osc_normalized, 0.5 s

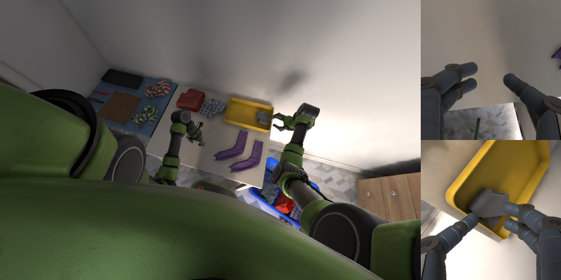R 652 -227 886, 38 54 -75, 46 60 66, 30, tips 0 -24 146, 12 23 147, -12 23 146. L 373 202 867, 0 2 -100, -26 -97 -2, 32, tips 0 25 145, 12 -25 146, -12 -25 146. Base. Camera 89 18 1670, 37 12 -92, 31 -95 0

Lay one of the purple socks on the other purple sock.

[-0.083, 0.029, 0.016, 0.143, 0.035, -0.564, 0.52, 0.000, 0.000, 0.000, 0.000, 0.000, 0.000, 0.000, 0.000, 0.000, -0.002, -0.255, 0.024, 0.010, 0.002, -0.116, 0.54, 0.000, 0.024, 0.012, 0.000, -0.003, 0.008, 0.000, -0.009, 0.008, 0.000, 0.000, 0.000]
